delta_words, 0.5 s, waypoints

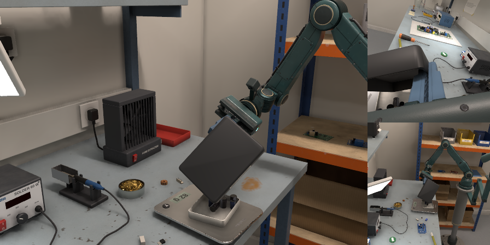R 75 294 818, -67 15 -72, -69 -49 53, 2. Camera 491, 0 32 95, 100 0 0

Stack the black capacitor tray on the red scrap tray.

R right 5 up 14 away 52 tipaway 24 cw 6 tipleft 10 close 2
